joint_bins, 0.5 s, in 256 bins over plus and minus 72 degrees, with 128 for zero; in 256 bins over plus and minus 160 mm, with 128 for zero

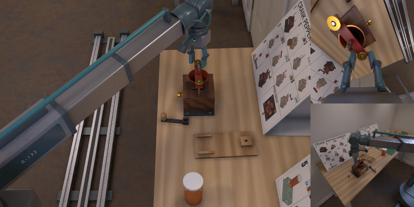R joints 46 97 197 197 0 -97 -12, 644 -606 149, 1 0 -100, 55 84 0, 35. Torso joints 597. Camera -441 -549 1096, 68 7 -73, 3 -100 -7

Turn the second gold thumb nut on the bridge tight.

128 128 128 128 128 128 23 93 128
